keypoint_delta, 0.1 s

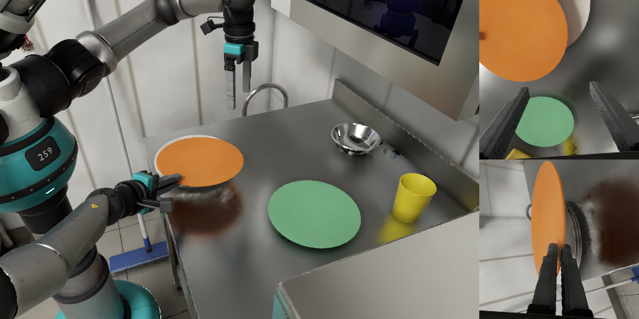R -153 562 627, 40 44 81, -18 90 -40, 5. L -1 413 771, 0 100 0, 40 0 92, 80. Camera 660, 0 62 78, 100 0 0

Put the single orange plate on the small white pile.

R483506545502505497503496501 L500500500500500500500500500
